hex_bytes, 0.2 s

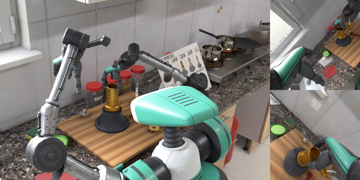R -78 728 1390, 1 100 0, -82 1 58, 54, tips 17 11 125, 24 80 126, 6 81 126, -10 40 60, -21 39 54. L -192 528 1028, 1 100 1, 48 1 -88, 96, tips 15 12 123, 21 -106 124, 4 -106 125, -13 -107 122, -28 -104 102. Base. Camera 972, 2 47 88, 100 -4 0

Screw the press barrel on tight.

8067F580B81280E26C64B8037E580080281D7FE80081C800800800800800800800800800800800800800000800800800800800800800800800800800800800800800800800800
